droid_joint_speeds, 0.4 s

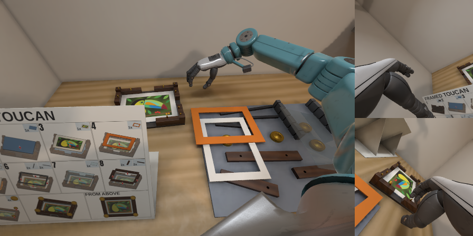R joints 83 64 -71 71 131 -64 -71, 583 -348 94, 12 26 -96, 42 86 29, 48, tips 15 15 125, 23 78 125, 6 78 125. L joints 22 139 51 116 117 -72 59, 387 190 483, 31 0 -95, -95 0 -31, 96, tips 15 12 123, 21 -106 124, 4 -106 125. Torso joints 209. Base. Head -28 49. Camera 180 -37 459, 58 -31 -75, -47 -88 0

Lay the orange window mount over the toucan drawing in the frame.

[0.23, 0.16, -0.21, 0.77, -0.66, 0.09, 0.85, 0.67, 0.000, 0.014, 0.000, 0.001, -0.017, 0.000, 0.000, -0.018, 0.000, 0.00, 0.00, 0.00, 0.00, 0.00, 0.00, 0.00, 0.00, 0.000, 0.000, 0.000, 0.000, 0.000, 0.000, 0.000, 0.000, 0.000, 0.000, 0.000, 0.000, 0.000, 0.00, 0.00]
